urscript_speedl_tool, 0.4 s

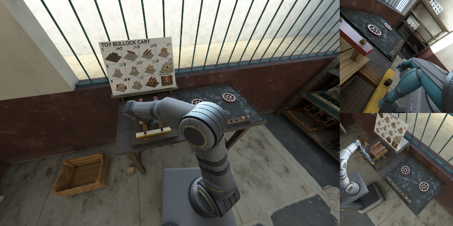R -46 531 350, 4 100 3, 99 -4 16, 81, tips 12 -10 103, 18 89 104, 3 90 105. Base. Camera 1448, 0 76 65, 100 0 0

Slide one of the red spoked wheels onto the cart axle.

speedl(in_tool([0.087, 0.106, -0.027, -0.01, 0.01, -0.33]), a=5)
rq_move(0)
set_thumb([0.000, 0.000, 0.000])
set_index([0.000, 0.000, 0.000])
set_middle([0.000, 0.000, 0.000])
set_base([0.000, 0.000, 0.000])
